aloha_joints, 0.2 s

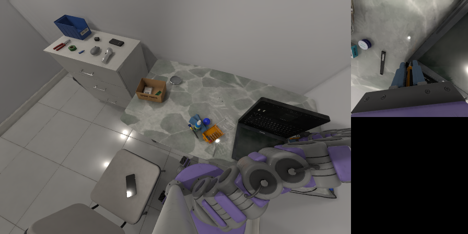R joints 13 21 18 13 -4 17 -103, 602 -353 59, 25 5 -97, -82 55 -19, 19. Torso joints 17. Base. Camera 24 173 795, 38 24 -89, 54 -84 0
[0.226, 0.369, 0.321, 0.228, -0.065, 0.300, -1.796, 0.21, 0.017, 0.000, 0.000, 0.000]

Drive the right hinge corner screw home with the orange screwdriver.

[0.203, 0.381, 0.321, 0.214, -0.077, 0.312, -1.582, 0.00, 0.016, 0.000, 0.000, 0.000]
